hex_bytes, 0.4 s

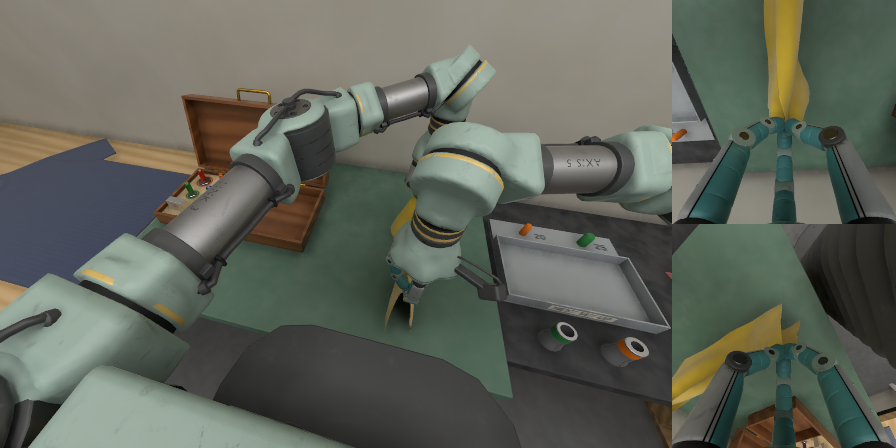R 122 392 207, 0 100 0, -98 0 -21, 0, tips 0 -6 146, 5 2 147, -10 5 146. L 200 394 445, 0 100 0, -98 0 -20, 1, tips 0 10 147, 8 -3 149, -7 -3 149. Base. Head 15 48. Camera 1386, 0 75 67, 100 0 0

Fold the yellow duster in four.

7F77E66FD800800800F828008008008008008008008008007F57E16F9800800800E92800800800800800800800800800800800800800800
